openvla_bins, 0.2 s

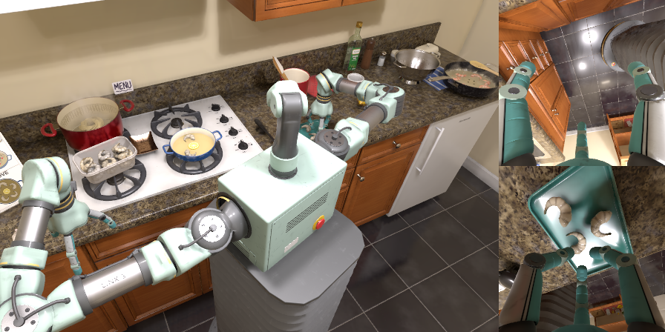R 303 -166 1556, -2 72 69, 85 37 -37, 28, tips 0 -22 146, 19 11 147, -19 11 147. L -428 193 899, -2 72 69, 74 -45 49, 142, tips 0 82 147, 71 -41 147, -71 -41 147. Base. Camera 1930, 2 -72 -69

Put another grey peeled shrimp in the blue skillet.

127 138 138 130 129 129 59 128 127 128 129 129 128 128 128 128 128 128 128 128 128 128 255 128 128 128 128 128 128 128 128 128 128 128 128
